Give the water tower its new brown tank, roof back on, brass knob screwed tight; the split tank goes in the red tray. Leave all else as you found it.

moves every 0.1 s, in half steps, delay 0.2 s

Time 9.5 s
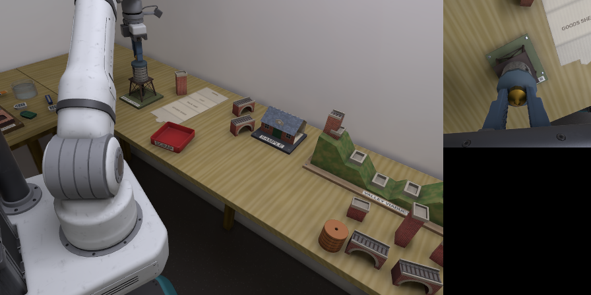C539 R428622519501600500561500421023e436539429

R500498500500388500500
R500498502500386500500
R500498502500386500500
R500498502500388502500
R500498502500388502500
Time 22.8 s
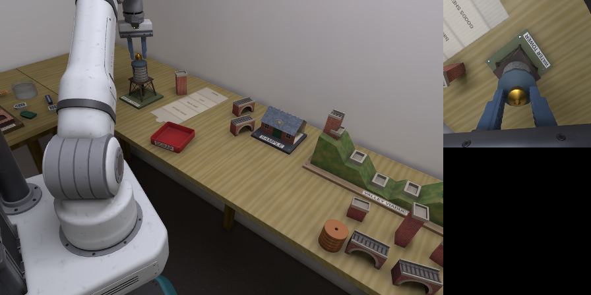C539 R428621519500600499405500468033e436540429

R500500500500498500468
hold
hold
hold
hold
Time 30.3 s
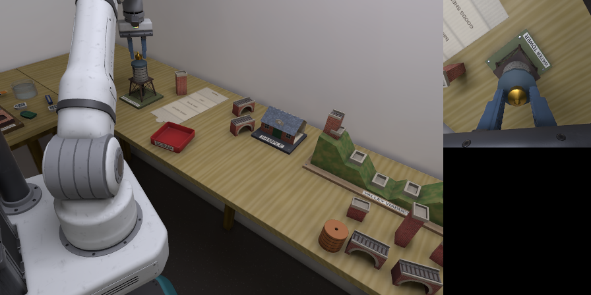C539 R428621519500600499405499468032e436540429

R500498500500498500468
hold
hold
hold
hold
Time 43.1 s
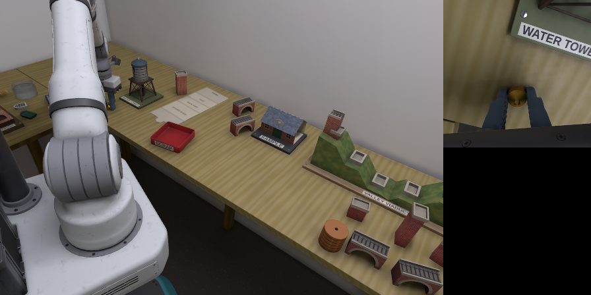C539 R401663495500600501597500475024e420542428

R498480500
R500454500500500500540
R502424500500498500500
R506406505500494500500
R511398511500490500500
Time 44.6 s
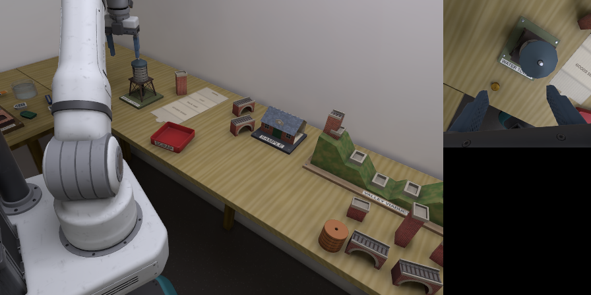C539 R420616512500600500600500498076e433533423

R513548513502486500500
R504540504502488498500
R502530500500492498500
R500516500500496500500
R500504500
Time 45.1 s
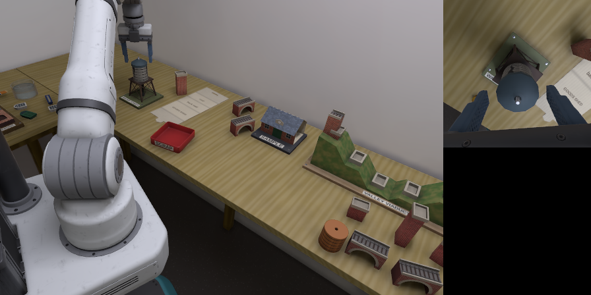C539 R428626519500600501599500512076e436540430

hold
hold
R500500500500500500491
hold
hold
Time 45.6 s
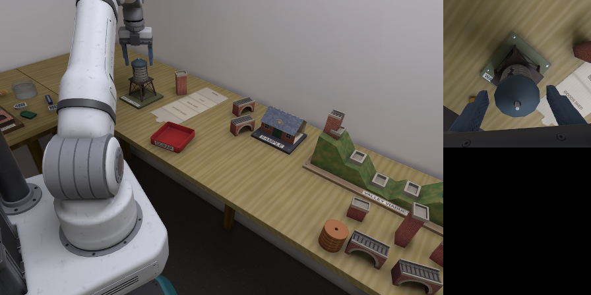C539 R428628519500600501599500514076e436541430

R500500500500500500491
hold
R500500500500500500491
hold
hold
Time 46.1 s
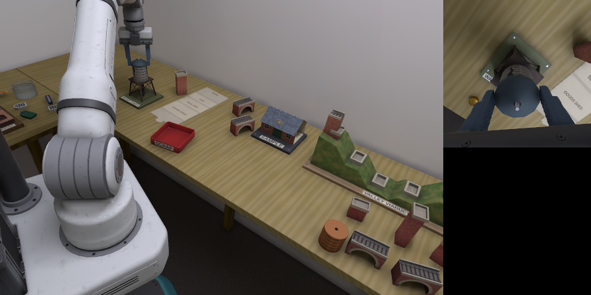C539 R428628519500600501599500514057e436541430

R500496498
R500476500500500500491
R500454500
R500438496
R499438488
R497460468
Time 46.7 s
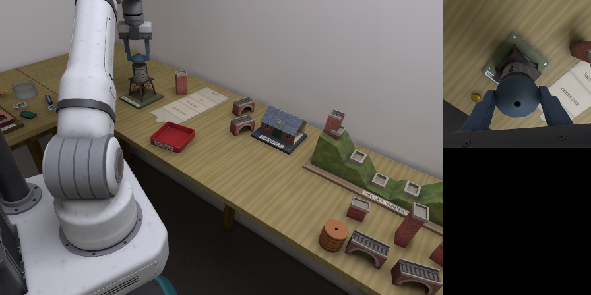C539 R428621519500600501599500514056e436539429

R496488443
R495522423
R497548411
R497568409
R496576415
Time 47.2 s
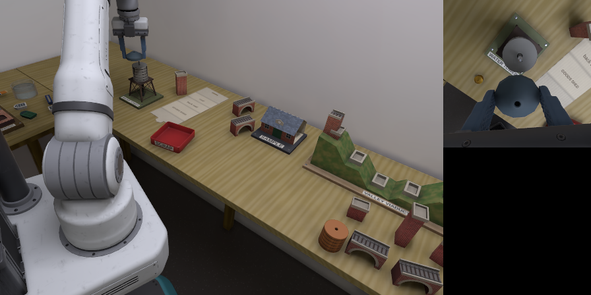C539 R427618505500600501599500514056e436528419

R495582423
R497588431
R498594441
R497596449
R497588466
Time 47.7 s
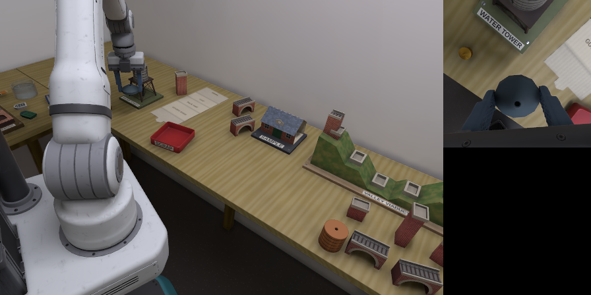C539 R426637486500600501599499514056e436522412

R500576482
R501556492
R500538498
R500524500
R500516500
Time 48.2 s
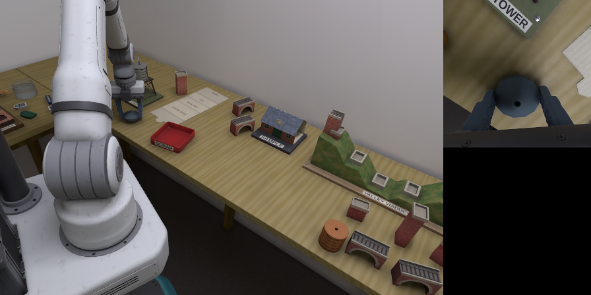C539 R426660478500600500599500514056e434529419

R500508500
hold
hold
R500502500500500500517
hold
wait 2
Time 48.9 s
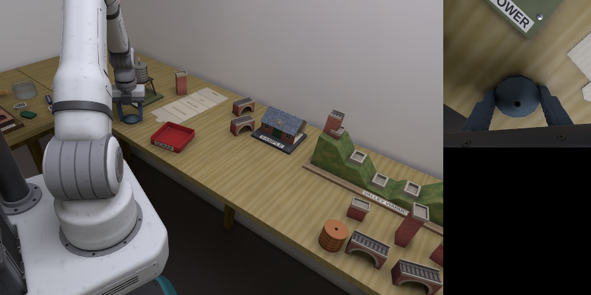C539 R426663478500600501599500514056e434531421

hold
hold
R498490500
R498470500
R499442506500500498503
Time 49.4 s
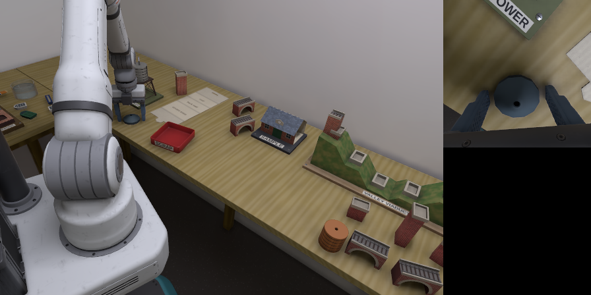C539 R426663478500600501599500514073e434531421

R502418518
R502410536
R503414553500502500500
R504422567
R505428575
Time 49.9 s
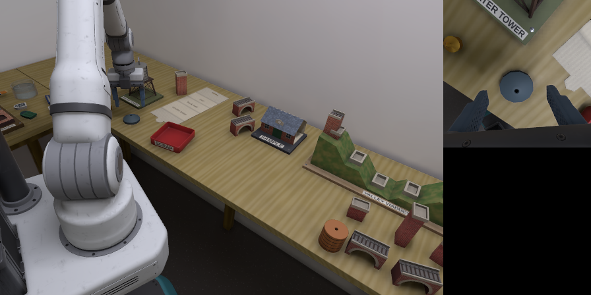C539 R426647482501600501599499514076e435524415

R504436581500502500500
R504442585
R504452587500502500500
R505466589500502500500
R505488575
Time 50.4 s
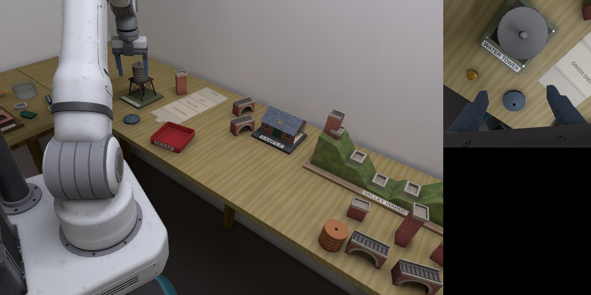C539 R427629500501600501599499512076e436528419

R503514551500502500500
R501534526
R499546510502502500500
R500546502
R500536498
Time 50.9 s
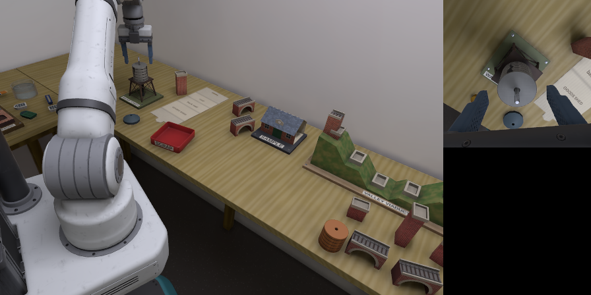C539 R428626518501600500599499511076e436541430

R500522500
R500510500
hold
hold
R500498500
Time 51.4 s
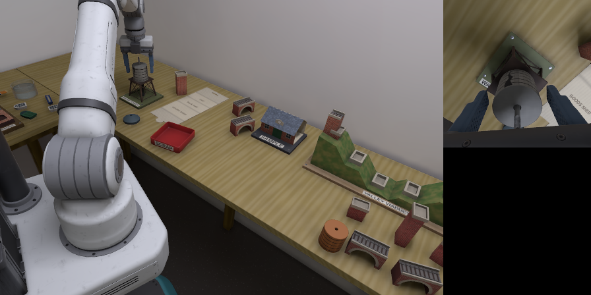C539 R428635519501600501600499510076e436543432

hold
R500498500500502500491
hold
R500500500500500500500
R500500500500500500491
hold
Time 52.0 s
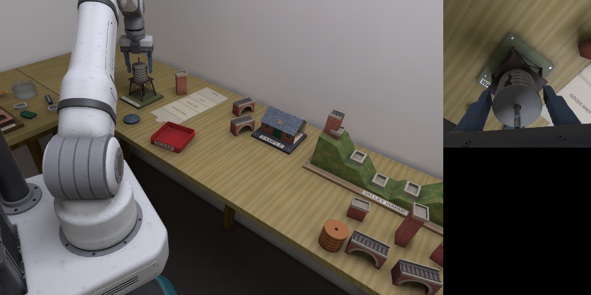C539 R428635519501600501600499509067e436543432

R500500500500500500491
hold
R500500500500500500491
hold
hold
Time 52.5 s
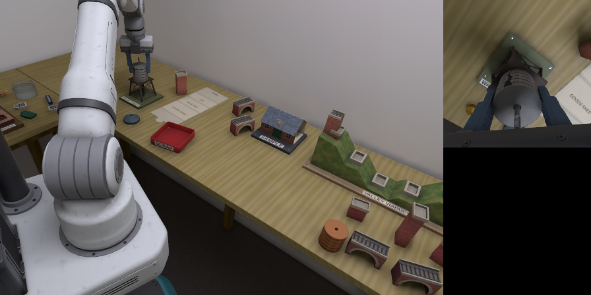C539 R428635519501600501600499509054e436543432

R500496500
R500476500
R500452500
R500432500
R500426500
R500422500
R500422498
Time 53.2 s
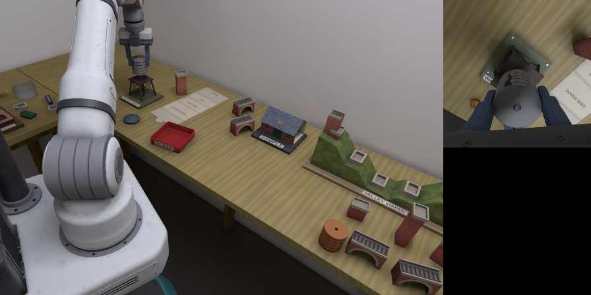C539 R428626519501600501600499509053e436540430

R507434489
R515450471
R532472445
R544492422
R549510408
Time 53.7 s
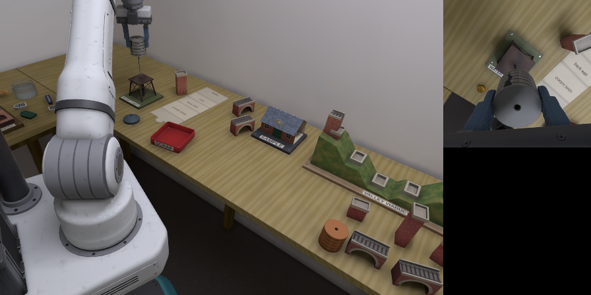C539 R429609517501600501600499509053e437533424

R551522407
R551530407
R551534409
R549538410
R549544412
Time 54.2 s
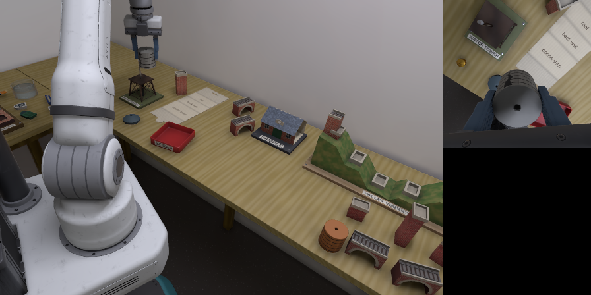C539 R442612493500600501600500509053e443517407

R549548414
R546550416
R544554418
R544560420
R541566428
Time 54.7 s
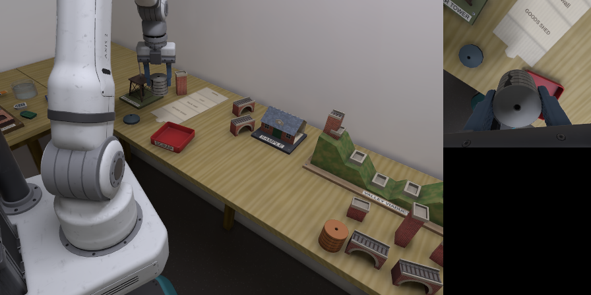C539 R456624470500600501600500509053e448510395

R534570437
R522562458
R512546477
R505524490
hold
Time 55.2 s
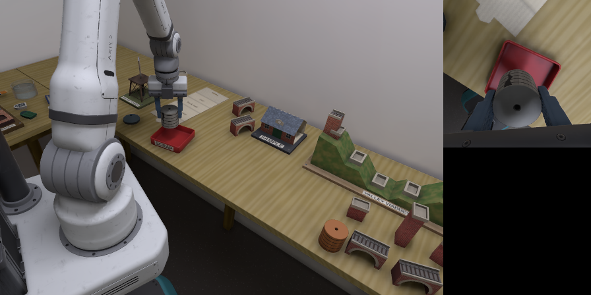C539 R465641453501600501600499509053e453511394

hold
hold
hold
R500520502
R502542502
R502546500
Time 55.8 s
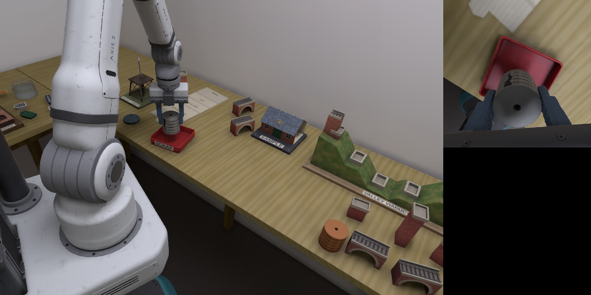C539 R466645451501600501600499509053e454512396

R500536498
R500524498
R500516500
R500508500
hold
